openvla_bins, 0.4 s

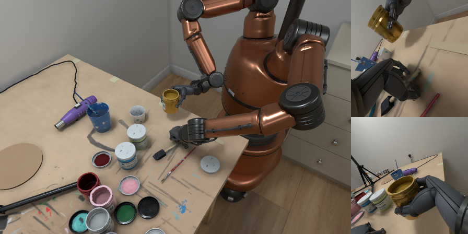R -22 -60 1001, -51 77 -38, -85 -39 36, 57, tips 13 4 104, 18 73 105, 3 75 105, -11 76 102. L 18 102 975, 0 68 74, 62 58 -53, 17, tips 14 -19 91, 14 -59 91, 5 -36 62, -9 -34 56. Camera 784, 0 -68 -74

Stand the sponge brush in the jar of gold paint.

128 128 128 128 128 128 134 128 128 128 128 128 128 128 128 128 128 128 128 128 128 128 128 128 128 40 129 124 128 128 132 128 128 128 128 128 128 128
